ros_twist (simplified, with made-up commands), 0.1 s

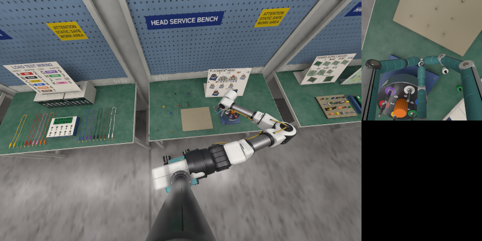R 393 -483 147, 2 0 -100, 97 -23 2, 8, tips 0 -11 199, 9 5 199, -8 4 199. Base. Camera 28 -28 1180, 35 -9 -93, -26 -96 -1

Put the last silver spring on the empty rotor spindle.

twist: {linear: {x: -0.084, y: -0.212, z: 0.045}, angular: {x: -0.02, y: -0.03, z: -0.17}}
gripper: {position: 0.000}
thumb: {thumb_x: 0.000, thumb_y: 0.000, thumb_z: 0.000}
index: {index_x: 0.000, index_y: 0.000, index_z: 0.000}
middle: {middle_x: 0.000, middle_y: 0.000, middle_z: 0.000}
cmd_vel: {linear: {x: 0.000, y: 0.000}, angular: {z: 0.00}}
